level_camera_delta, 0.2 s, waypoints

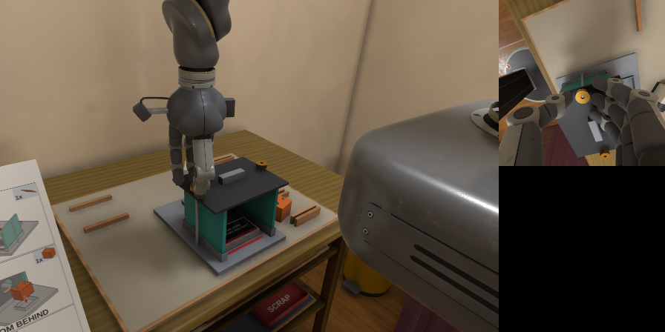R -75 322 566, 0 100 1, -33 -1 94, 29, tips 0 -27 176, 30 25 178, 0 25 178, -30 24 178. Base. Camera 504, 3 45 89, 100 -7 0

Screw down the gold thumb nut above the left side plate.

R501500501499445499501t500500500i500500500m500500500r500499500 B500500500
